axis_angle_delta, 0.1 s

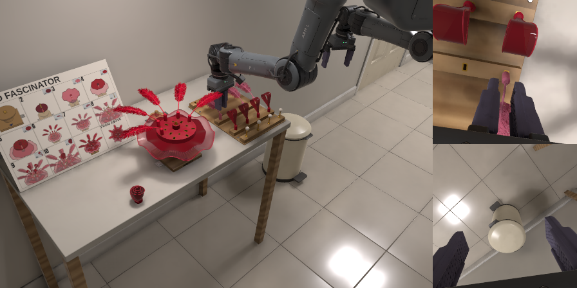R 509 -126 962, 0 0 -100, 0 100 0, 94. L 388 398 883, -9 -5 -100, -51 86 0, 17. Base. Camera -804 737 1703, 75 -21 -63, -23 -97 5

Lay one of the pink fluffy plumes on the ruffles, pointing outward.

right position: 0.0 0.0 0.0
left position: 0.0 0.1 -1.0; rotation: -0.59 0.31 -0.75 0.4
